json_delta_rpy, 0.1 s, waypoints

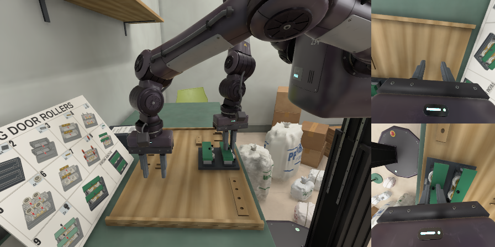R 354 1 888, 0 -1 -100, 96 27 0, 14. L 585 186 904, 0 0 -100, 100 0 0, 40. Base. Camera 459 624 1221, 7 -93 -36, -100 -7 -4

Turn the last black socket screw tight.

{"right": {"position": {"x": -0.2, "y": 0.4, "z": -0.6}, "rotation": {"roll": 0.3, "pitch": 0.4, "yaw": 28.0}}, "left": {"position": {"x": 0.3, "y": -1.0, "z": 0.1}, "rotation": {"roll": 0.0, "pitch": 0.0, "yaw": -0.4}}, "base": {"forward": -0.4, "left": 0.0, "turn_left": 0.0}}
